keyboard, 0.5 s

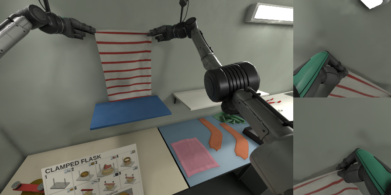R 17 -30 682, -96 25 10, 6 -15 99, 0, tips 15 42 124, 25 48 125, 6 48 126, -10 43 56, -22 42 51. L -260 -41 599, 75 26 61, 59 16 -79, 0, tips 14 -46 123, 23 -44 124, 6 -49 127, -10 -43 56, -22 -42 51. Base. Head -17 28. Camera 1537, 0 48 88, 100 0 0

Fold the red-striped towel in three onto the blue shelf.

R> f1 s1
